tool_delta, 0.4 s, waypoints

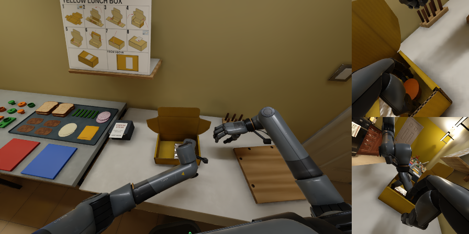R 234 560 370, -34 94 1, -94 -34 5, 34, tips 17 21 123, 26 72 124, 6 72 124, -15 72 121. L 84 681 368, 1 100 4, -23 4 -97, 61, tips 16 -7 124, 27 -85 125, 6 -84 125, -16 -82 122. Base. Camera 1503, 0 72 69, 100 0 0

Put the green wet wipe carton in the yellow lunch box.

R500500499500500500501t500499500i500500500m500499500r500500500 L500500492500500501500t500499500i500499500m500499500r500497499 B500500500
